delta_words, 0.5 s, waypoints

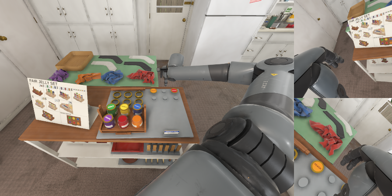R 120 475 635, 0 100 2, -11 -2 99, 73, tips 17 2 124, 28 91 125, 6 91 125, -13 40 66. L -554 248 -19, 0 100 0, 57 0 -82, 96, tips 17 13 122, 29 -106 123, 6 -107 125, -18 -107 121. Base. Head -35 46. Camera 693, 0 72 69, 100 0 0

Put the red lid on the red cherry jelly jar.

R right 87 down 39 away 73 cw 7t500500500i500500500m500500500r500500500 L right 0 B500500500 E500500
